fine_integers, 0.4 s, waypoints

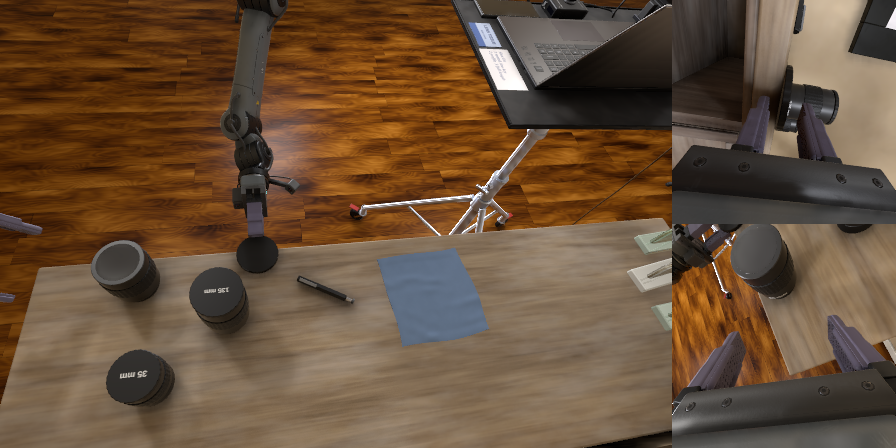R 526 -78 967, -1 63 -77, 95 -23 -20, 94. L 448 270 850, 100 0 0, 0 0 100, 34. Camera 813 312 1515, -49 16 -86, 14 98 10
52578,-7807,96661,-20470,-14924,-5223,9400,44754,27035,85007,12066,12068,12107,3400

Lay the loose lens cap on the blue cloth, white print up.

52568,-7774,96684,-20461,-14924,-5214,9400,45891,27053,84972,12145,12038,12028,3400
